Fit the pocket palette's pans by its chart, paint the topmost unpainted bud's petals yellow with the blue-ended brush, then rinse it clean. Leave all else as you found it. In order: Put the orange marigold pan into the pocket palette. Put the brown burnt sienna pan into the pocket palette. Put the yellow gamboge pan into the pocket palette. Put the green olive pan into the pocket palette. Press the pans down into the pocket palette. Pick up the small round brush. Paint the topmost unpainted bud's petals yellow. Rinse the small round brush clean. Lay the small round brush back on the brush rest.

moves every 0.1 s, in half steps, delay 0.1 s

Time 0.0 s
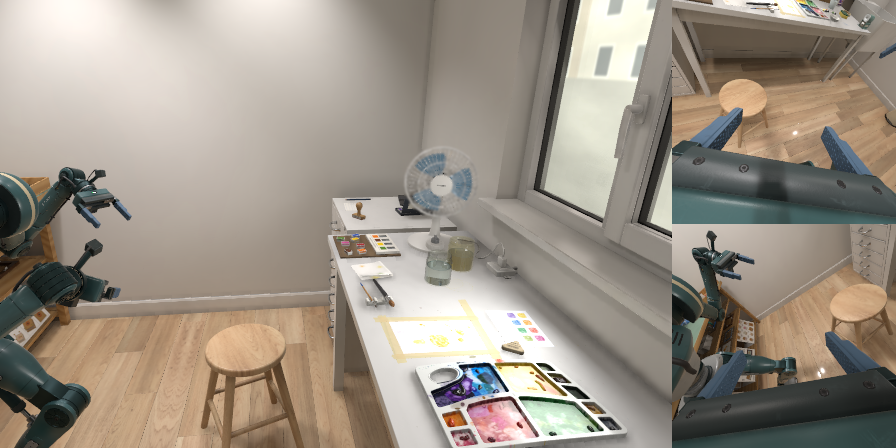C521 R361625473479547586594534505110e317634392 L321629585573558463462489408110e231651590

hold
R506504488497510499500
R518510470494524499500
R525514456492534498500
R529514451491538497500
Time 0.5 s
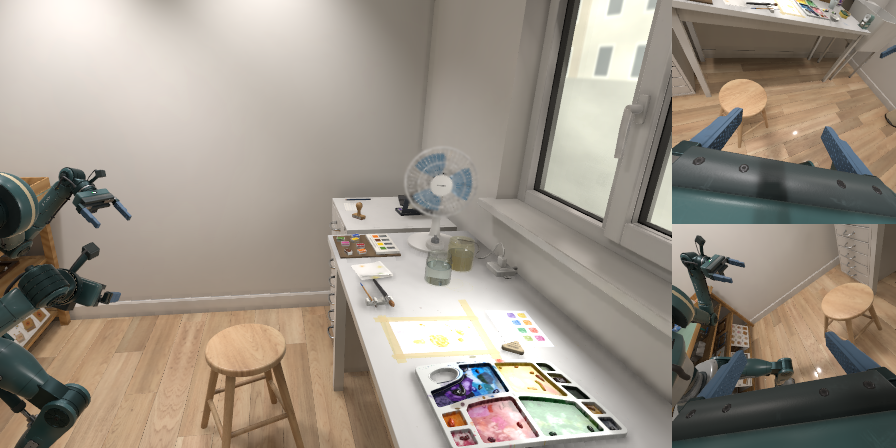C521 R364627469488550586594533494110e315634389 L321629586573558463462489408110e231651590

R529514451491538497500
R529514451491538497500
R529514451491538497500
R528514449491538497500
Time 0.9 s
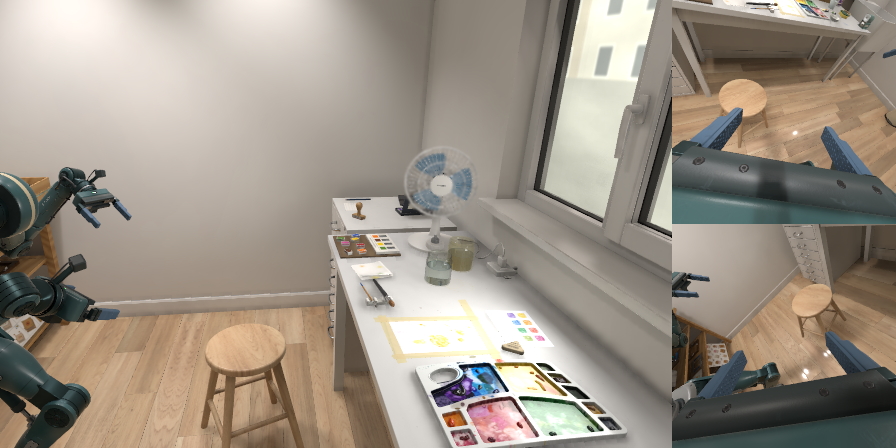C521 R370629459513555582589529466110e307634380 L321629585573558463462489408110e231651590

R528514449491538497500
R526514450491538497500
R526514450491538497500
R527514447491538497500
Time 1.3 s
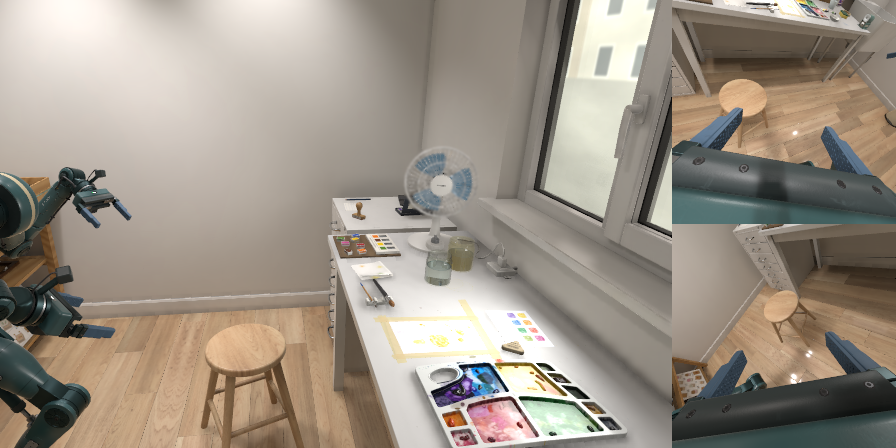C521 R376632448536560572577524441110e300632373 L321629586573558463462489408110e231651590

R529514446491538497500
R526514446491538497500
R524514447491538497500
R524514447491538497500
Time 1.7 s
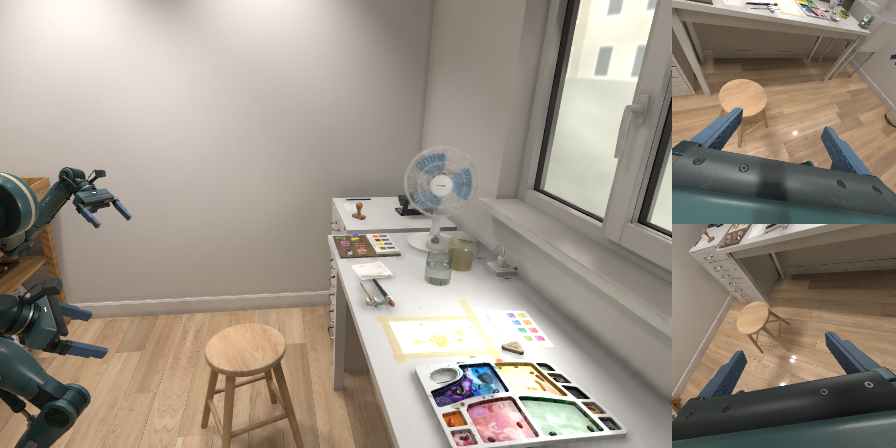C521 R382635436557564552556517419110e294630368 L321629585573558463462489408110e231651590

R526514446491538497500
R525512444491538497500
R523512445489538498500
R522512444489538498500
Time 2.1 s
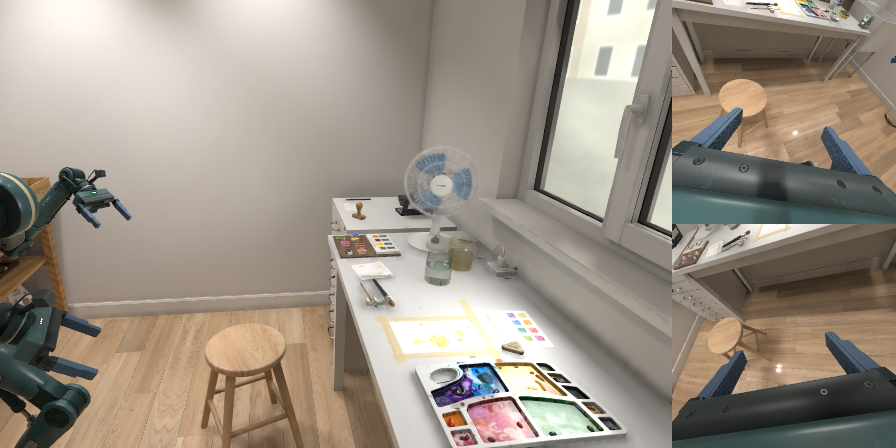C521 R387638426568565533535511407110e292629367 L321629585573558463462489408110e231651590

R523512445491538497500
R522512444491538497500
R522512444491538497500
R520512445491538497500
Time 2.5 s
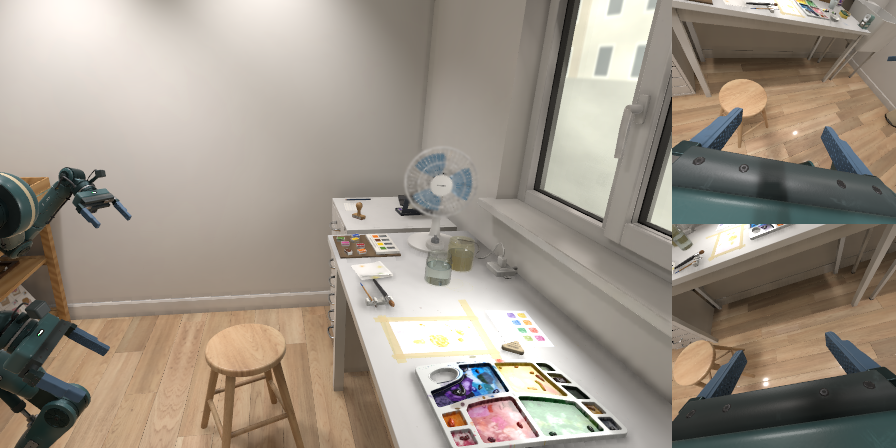C521 R391640414575565509509504400110e293630367 L321629585573558463462489408110e231651590

R515510458493528497500
R508504480496514501500
R501500494498504501500
hold
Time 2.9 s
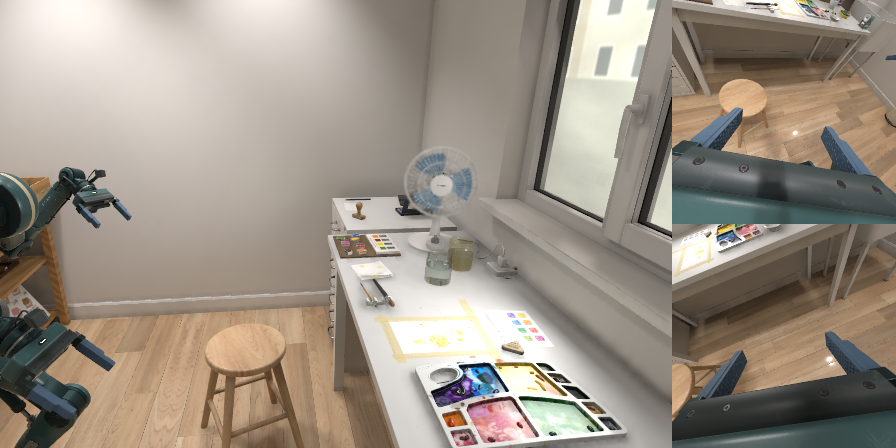C521 R394642407576564494492500400110e295631369 L321629585573558463462489408110e231651590

hold
hold
L505498497499500498500
L510496490496502498500
L517494483495504496500
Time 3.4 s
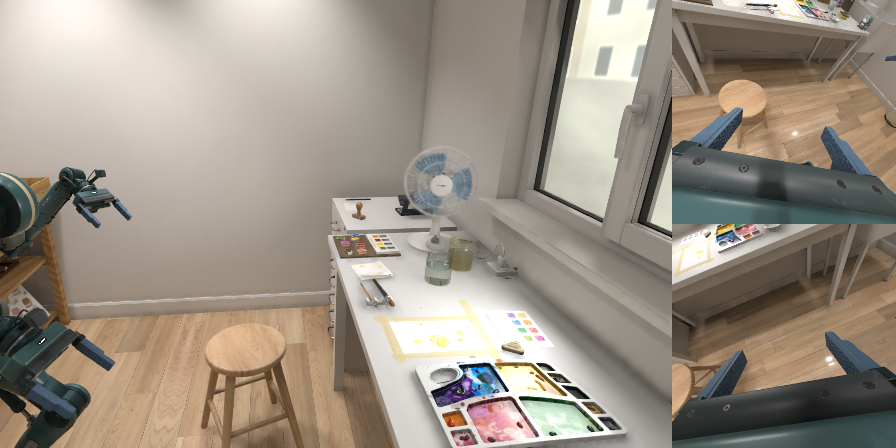C521 R394642407576564494492500400110e295631369 L322629585573557463462489408110e231651590

L526492477492506496500
L531486471490508492500e531510510
L535482463487510492500e540514512
L540480456486510490500e542514512
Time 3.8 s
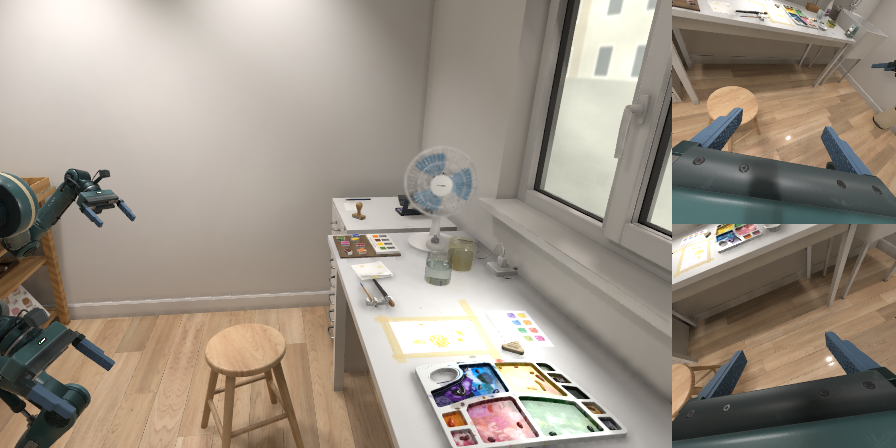C521 R394641407576564494492500400110e295631369 L327627580574551456457485411110e235652592

L544476450484510491500e547510516
L546472447483512490500e552510515
L545470442482514491500e559510515
L546468439482514491500e562510513
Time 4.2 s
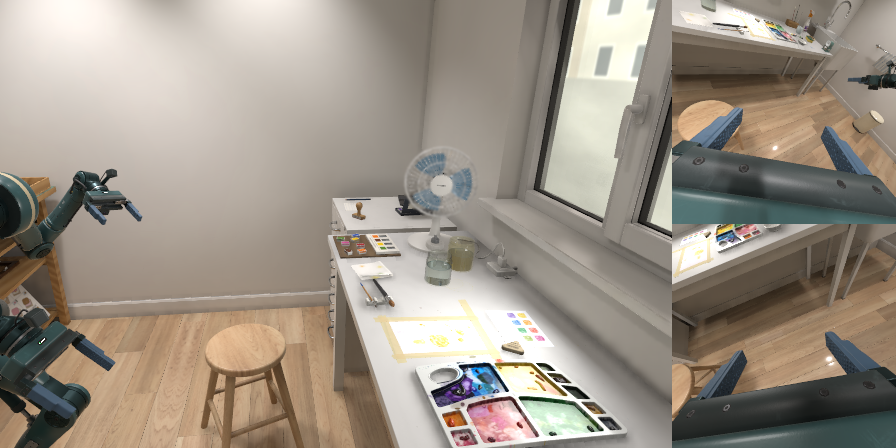C521 R394642407576564494492500400110e295631369 L338621568572539443447478418110e248655596

L546466437483514493500e568508511
L545464435483514493500e574506509
L544462433483514493500e578504507
L545462435485514493500e581502505
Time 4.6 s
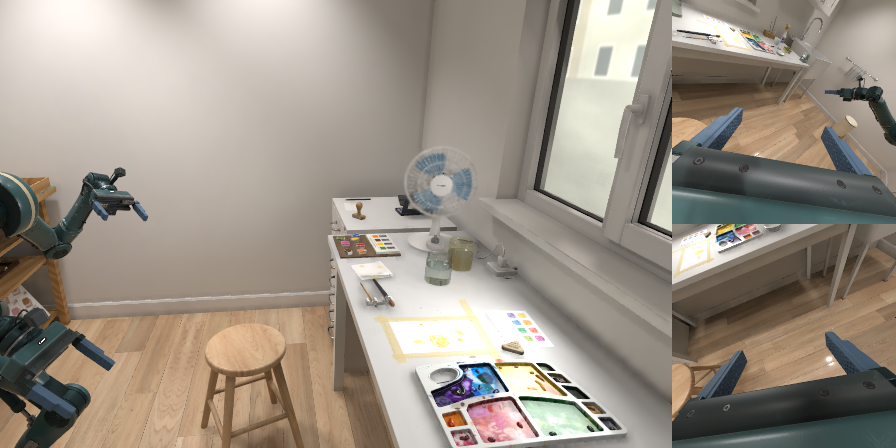C521 R394642407576564494492500400110e295631369 L347614556568529433439472426110e260655599

L542460434488514494500e584496503
L541460436491512494500e586490501
L538458432494512495500e585484500
L536460432497510495500e582478499
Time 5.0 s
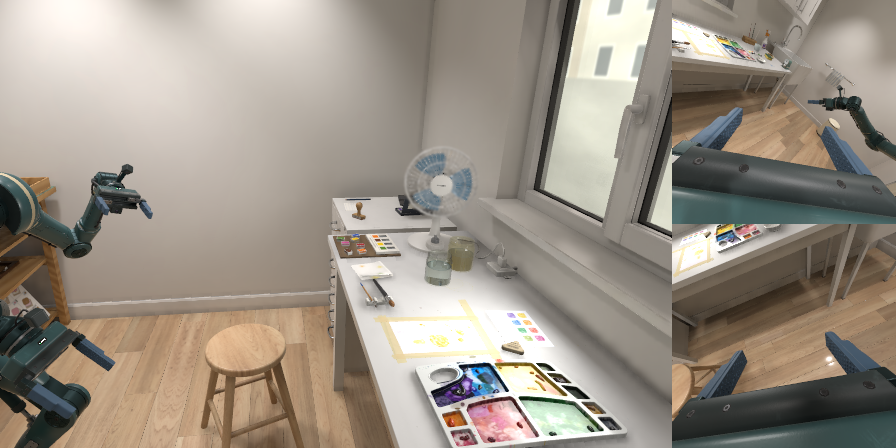C521 R394642407576564494492500400110e295631369 L356606542562521424431469435110e277654600

L533460431497510495500e580472500
L528460432499510496500e576466501
L527462433502508496500e573458501
L523464435504506495500e567452502
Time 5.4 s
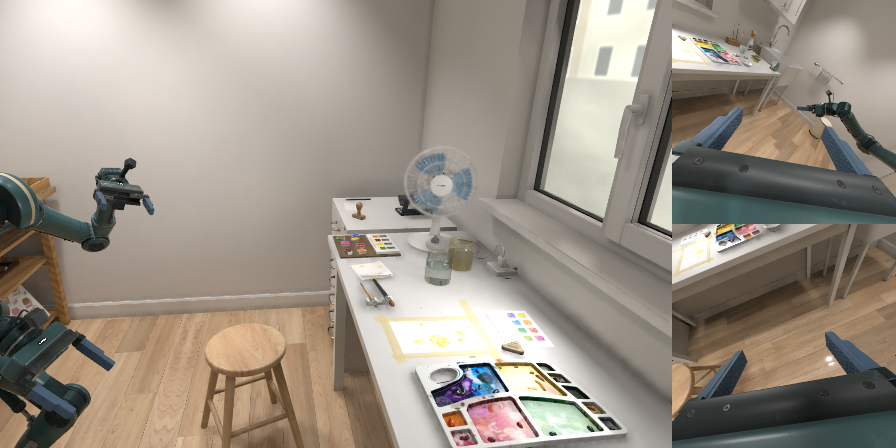C521 R394641407576564494492500400110e295631369 L363598528557518420425471441110e294648601

L521470439505504494500e562450501
L522472444505502494500e556446500
L521474449508500494500e548442506
L520476455508498494500e540438509
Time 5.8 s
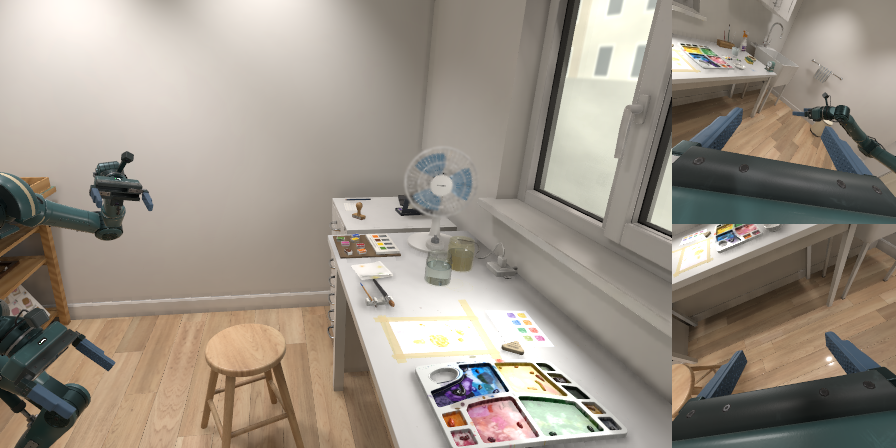C521 R394642407576564494492500400110e295631369 L368591514555520419422477441110e310634601

L520480462508496494500e535438505
L519484468508496494500e528440505
L522486475510494493500e522440507
L522486482510494493500e517442507
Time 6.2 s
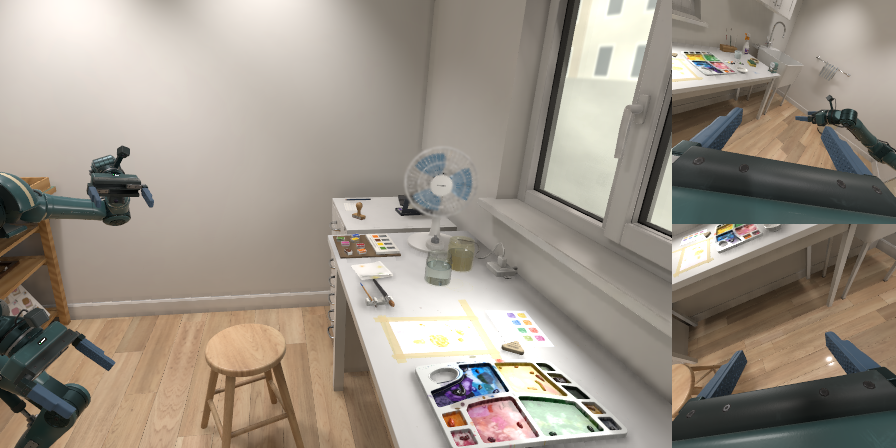C521 R394642407576564494492500400110e295631369 L372587507558523422423483438110e315625602

L523488487508492494500e511442509
L524490493507490495500e509450506
L522490497505490494500e503452508
L521490502505492494500e498456508
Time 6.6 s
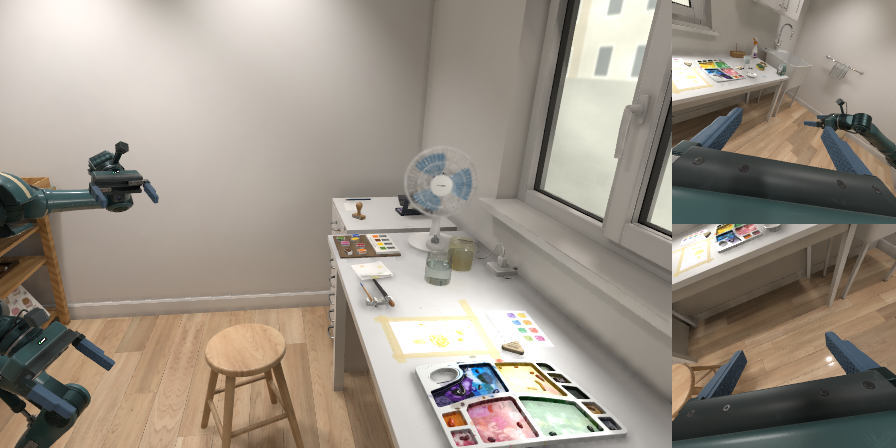C521 R394642407576564494492500400110e295631369 L376585504563525427426490433110e318613604

L521490505505492494500e497458507
L519492506505492494500e498464504
L517492507504492495500e496468505
L516494509502492496500e495474506
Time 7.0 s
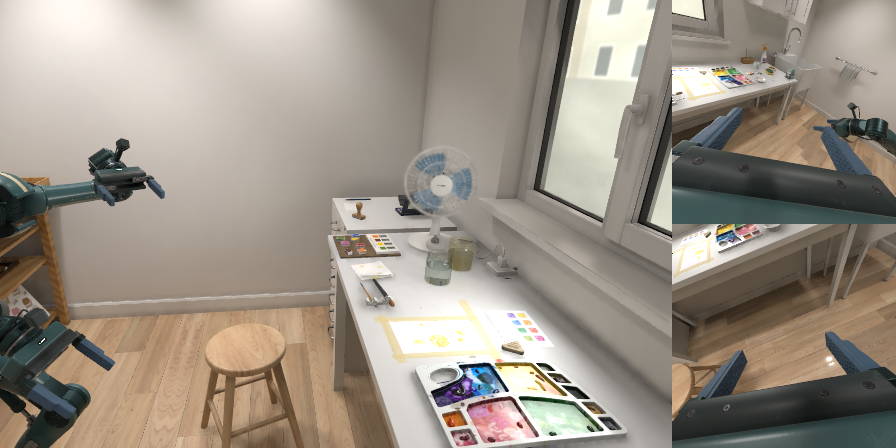C521 R394642407576564494492500400110e295631369 L381583505569525432430496429110e317605605

L514494510502494496500e497478502
L513494508503494498500e496484505
Re500496500 L510496508e497484502
L506496505502498499500e497490502
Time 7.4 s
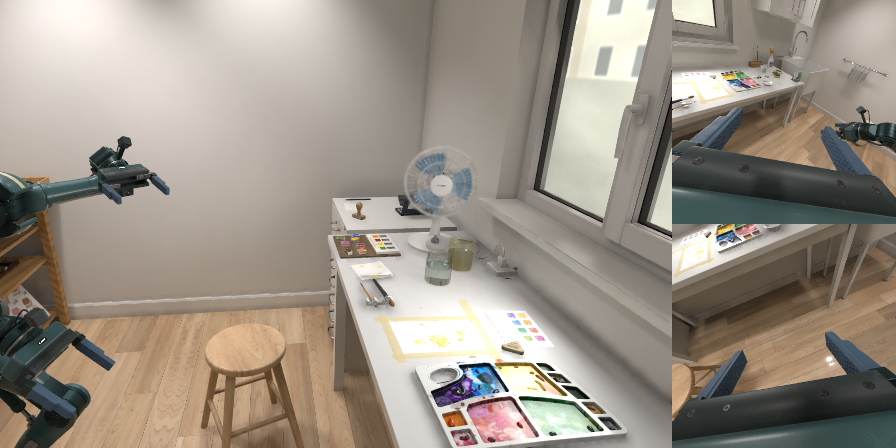C521 R394641407576564494492500400110e295631369 L384582507572525435433499425110e316600606

Le497494502
L500500500499498498500
L500500500
L500502500500500500500
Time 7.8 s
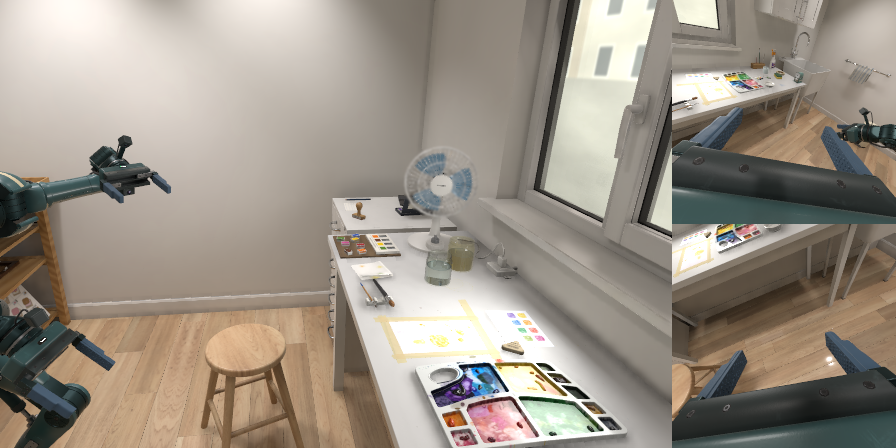C521 R394641407576564494492500400110e295631369 L384582508573524436434500425110e316599606

hold
hold
Le508512494
Re499502498 L499500498e515532487
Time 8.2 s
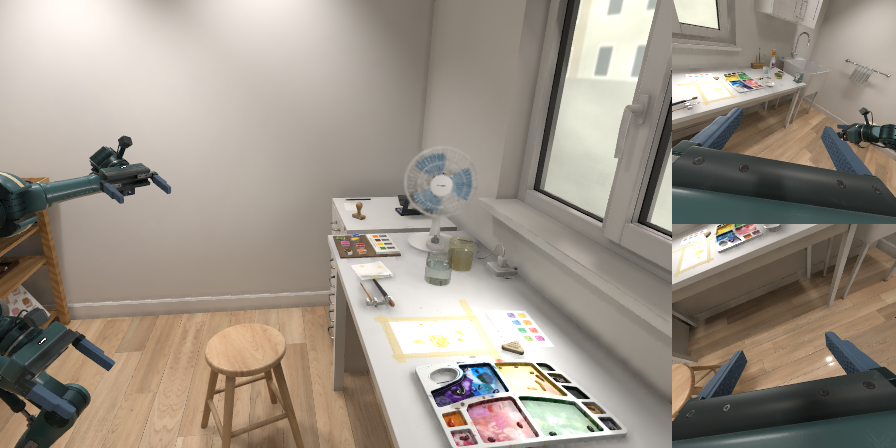C521 R394642407576564494492500400110e295631369 L384582508573524436434500425110e316599606

Le519542482
Le521550478
Le522550472
L502500499e523552470
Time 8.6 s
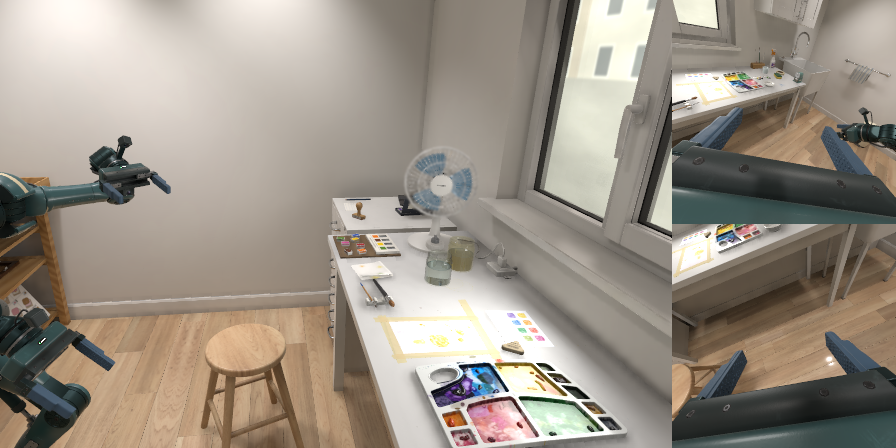C521 R394642407576564494492500400110e295631369 L384582508573524436434500425110e320609602

L501498497502500499500e525554463
Le525556459
Le525558451
Le519546460
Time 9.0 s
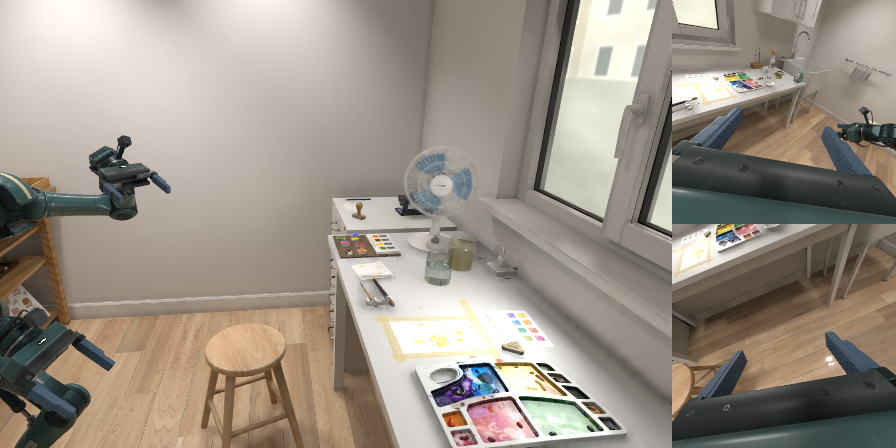C521 R394641407576564494492500400110e295631369 L384581508573524436434500425110e325621594

hold
hold
hold
L500500500
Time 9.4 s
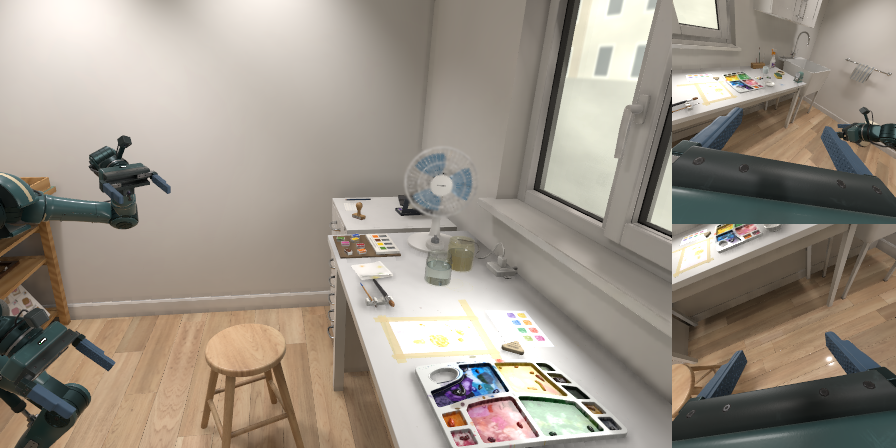C521 R394642407576564494492500400110e295631369 L384582508573524436434500425110e327623591

hold
B501501503
B503504509
B506509519
B509514529
B511519538
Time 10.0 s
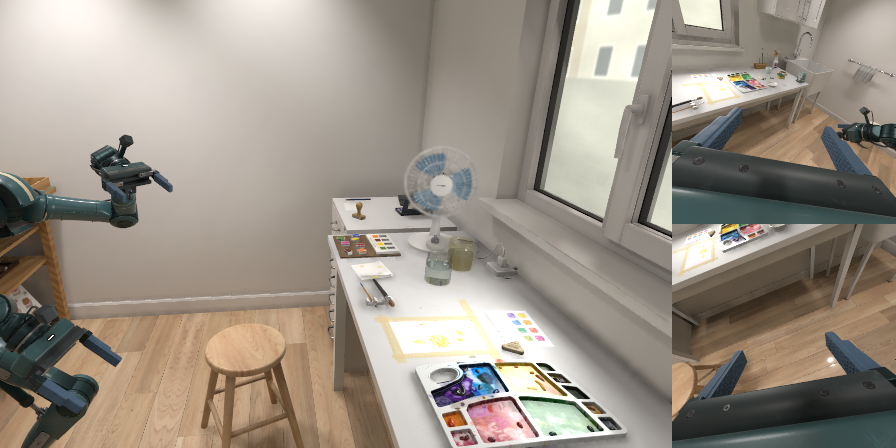C521 R397642412577564496495500400110e299631372 L385581512575524438436500423110e325623595

B514523547
B516527554
B518531562
B519534567
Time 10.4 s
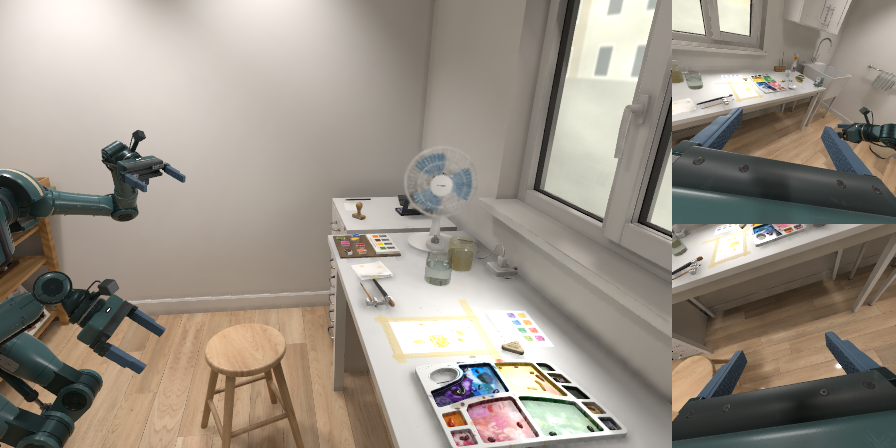C521 R412642440576564506508500400110e320631387 L387581538582524448447500415110e317623612

B521536574
B522538578
B522540580
B523541582
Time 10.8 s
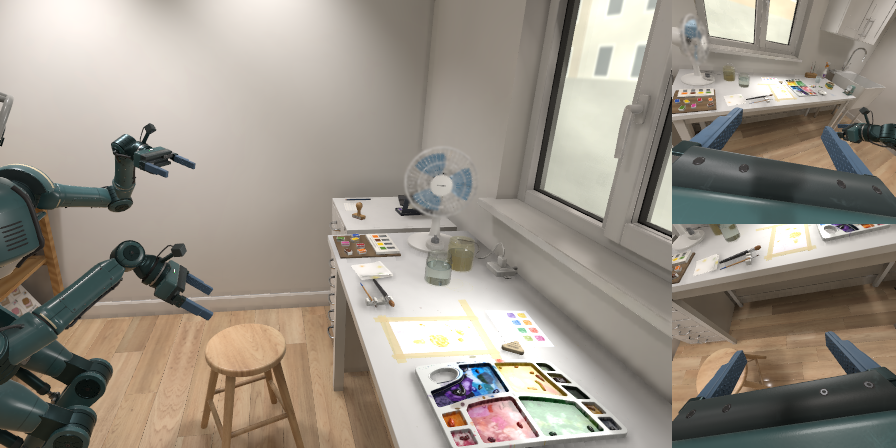C521 R428642489573564522528500404110e349631418 L383582580591524466465500406110e299623637

B523541583
B523541583
R498500501 B523541581
B522539579
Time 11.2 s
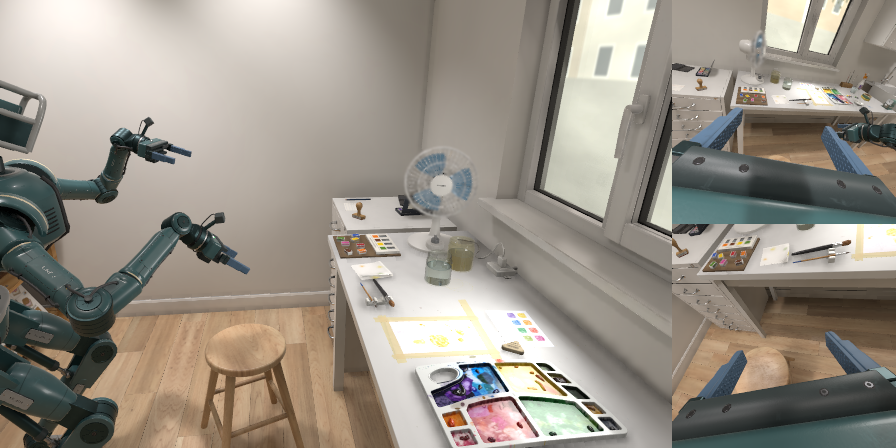C521 R433642548566564538550500414110e373631460 L368582625596524489489500401110e273623661

B521537575
B520535571
B518532564
B516528557
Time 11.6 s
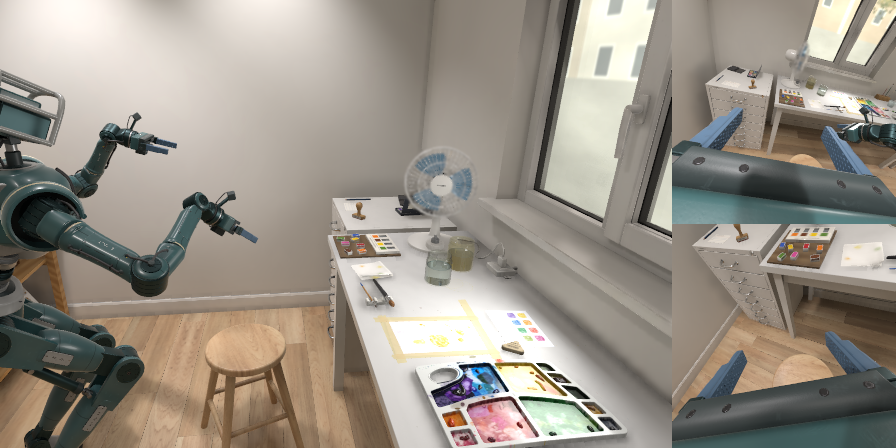C521 R425642601556564552568500426110e386631502 L345582662596524510510500401110e245623677

B514524549
B512520541
B510515532
B507510522
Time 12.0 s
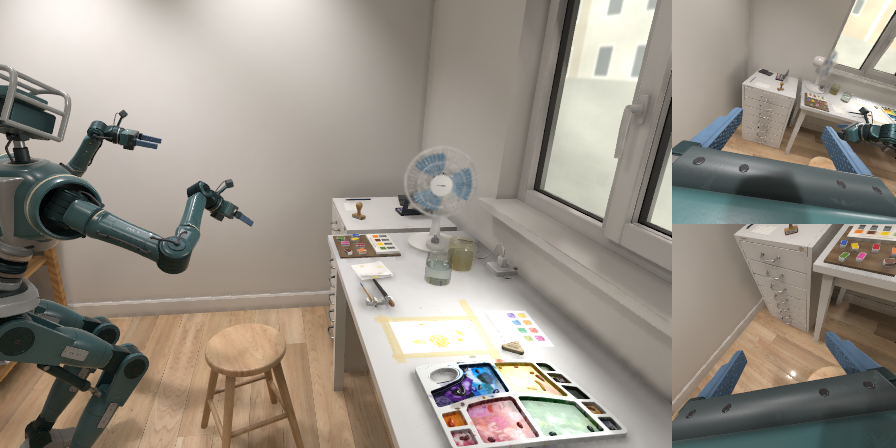C521 R412642638547564560579500438110e389631536 L323582686594524525526500403110e221623684

B504506512
B503503504
B505503496
B511506489
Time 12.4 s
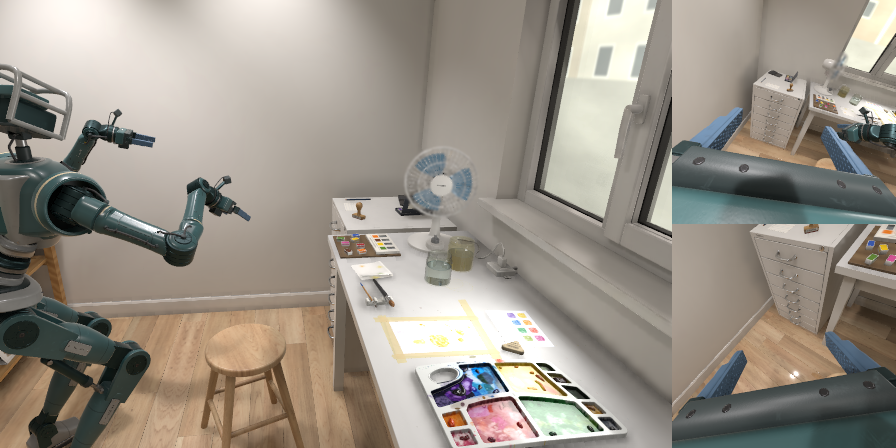C521 R409642645546564561580500441110e389631541 L319582690593524528529500404110e217623685

B518511483
B525516478
B531520473
B537522467
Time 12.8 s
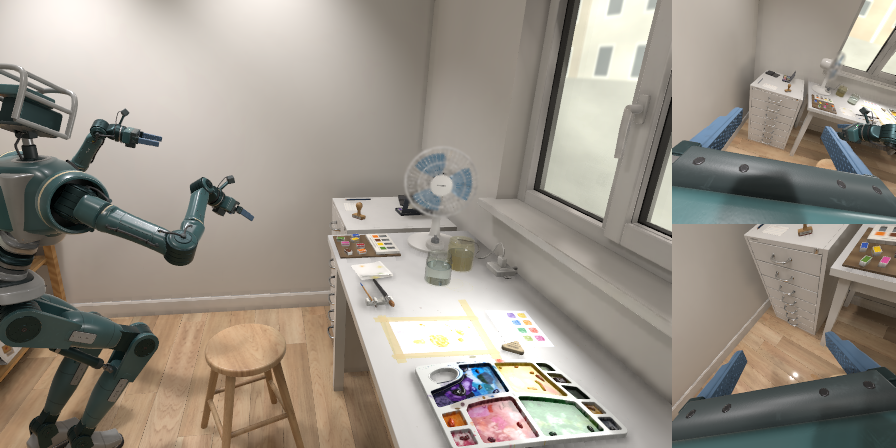C521 R413642646548564560578500437110e389631543 L325581695594524524525500403110e224623695

B542525462
B547527457
B550530454
B554532451
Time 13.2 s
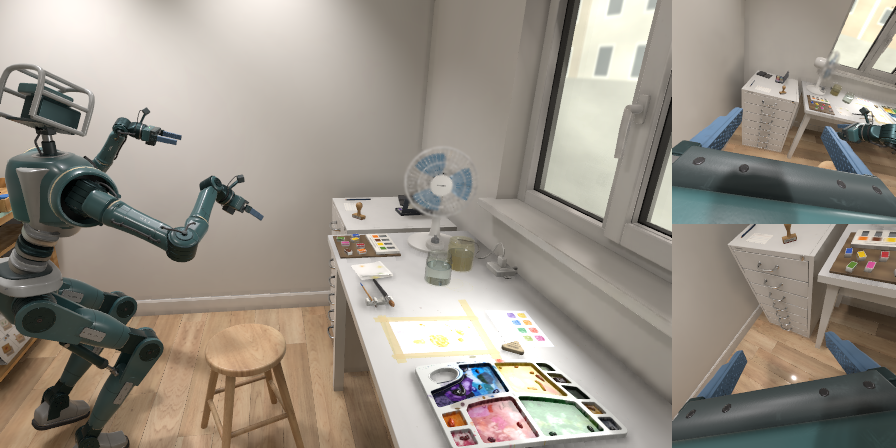C521 R423642650554564554571500429110e388631549 L341582707596524514515500401110e240623718

B558534448
B561534446
B564536443
B564536442
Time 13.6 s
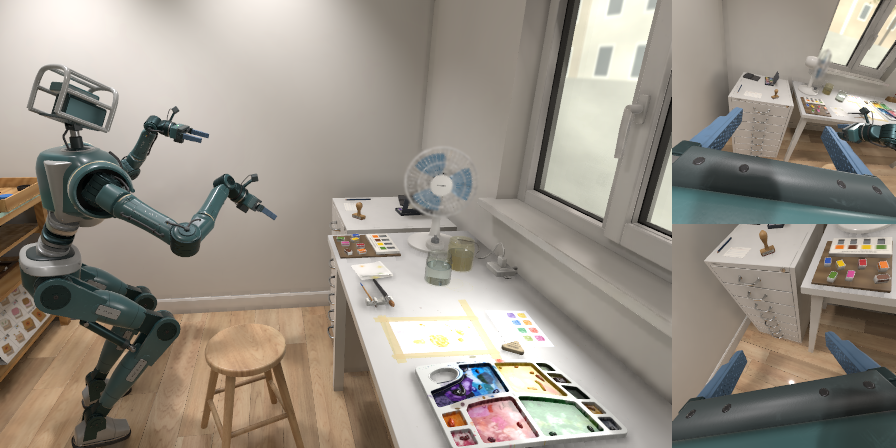C521 R438641652562564546559500420110e388631558 L365581722597524500500500400110e267623747

B564537442
B564537442
B563536443
B561535445
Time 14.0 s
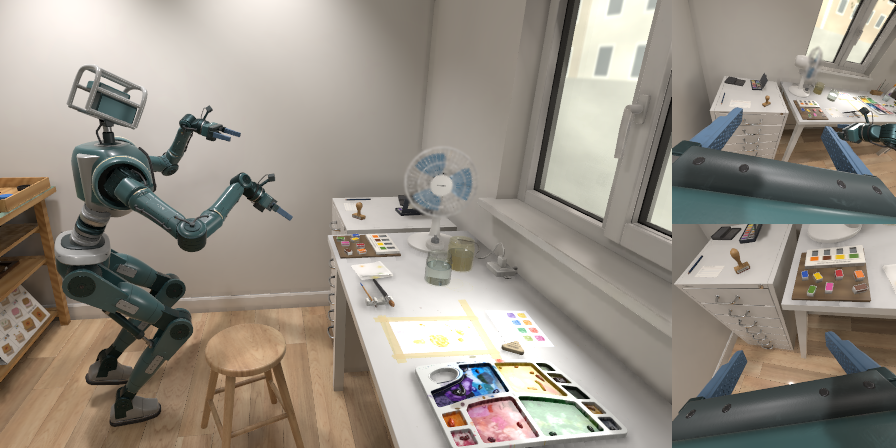C521 R455642652568564534545500411110e390631568 L395582733596524483483500402110e302623775

B559534447
B557533449
B553530452
B549529455
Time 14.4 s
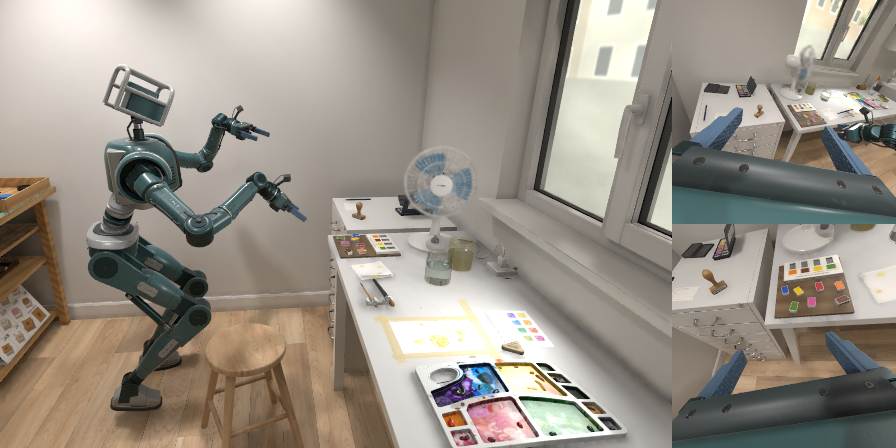C521 R470642650573564523531500405110e393631577 L423582740592524469468500405110e339623795

B544526460
B539524465
B533520470
B527516475
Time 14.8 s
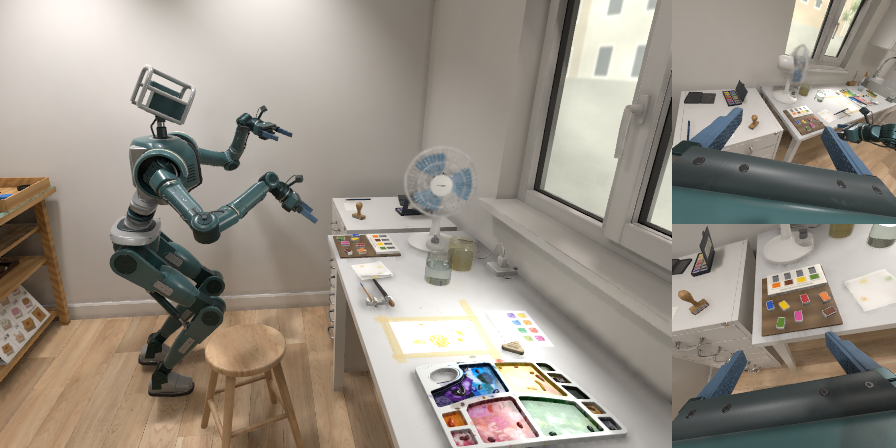C521 R482642647575564514519500402110e397631583 L446582741587524458457500410110e368623806

B521513480
B515509486
B508505493
B506501498
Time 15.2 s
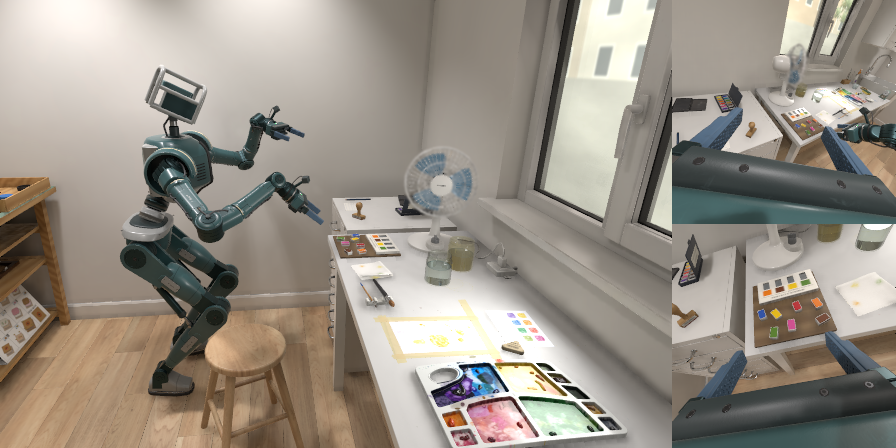C521 R488642644576564510513500401110e398631586 L457582741585524453451500413110e384623810

B514500502
B529499504
B545498506
B554498507
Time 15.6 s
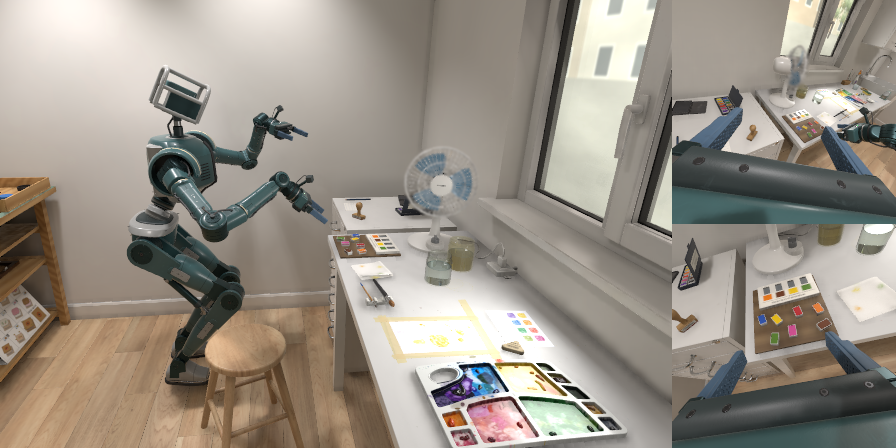C521 R496641646576564510513500401110e410631588 L465581742585524453452500413110e394623812

B556498508
B549498507
B538498505
B521499503
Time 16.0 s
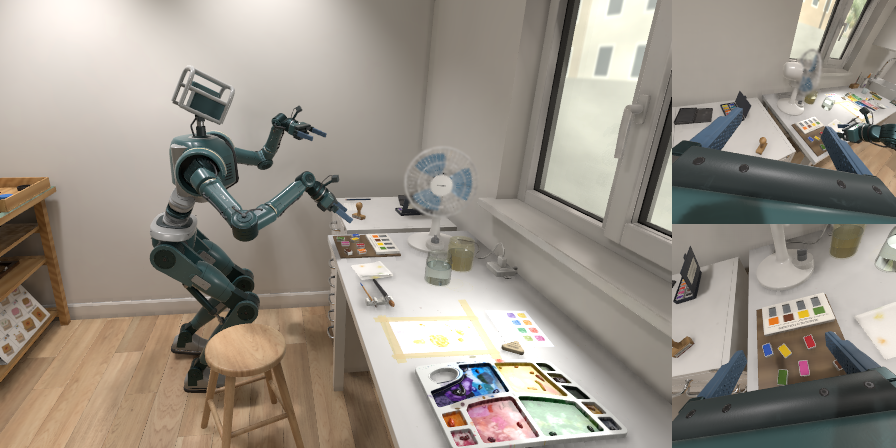C521 R517642650576564512515500401110e429631590 L484582746586524455453500412110e409623814

hold
hold
hold
hold
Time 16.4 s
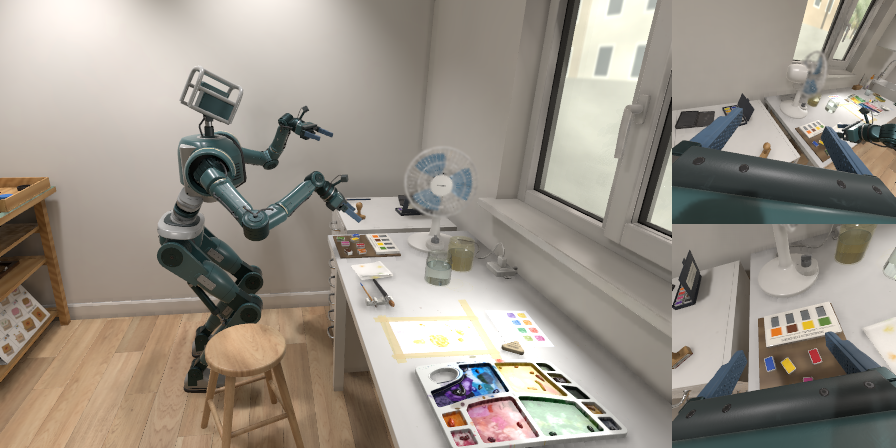C521 R522642652576564512516500401110e435631591 L489582747586524455454500411110e414623815

hold
hold
R509518467500490500474
R517536433500480500460
